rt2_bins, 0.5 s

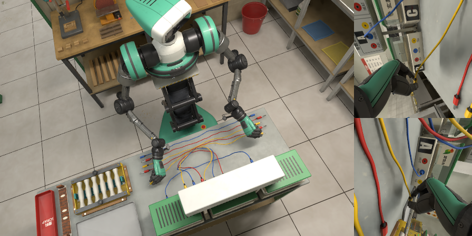R 551 -338 43, 32 -78 -53, 93 37 0, 0, tips 15 36 125, 16 58 126, 6 45 63, -10 42 56, -22 42 51. L 528 310 105, 32 78 -54, -93 37 -2, 0, tips 15 -37 124, 16 -59 126, 6 -45 63, -10 -43 56, -22 -41 51. Base. Camera 927 -149 1370, -46 4 -88, 33 94 -12

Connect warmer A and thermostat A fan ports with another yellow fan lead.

0 149 128 139 128 129 199 255 129 133 126 129 122 125 128 128 128 128 128 128 128 128 128 140 81 195 127 130 58 254 129 121 125 130 135 125 128 128 128 128 128 128 128 128 128 128 128 128
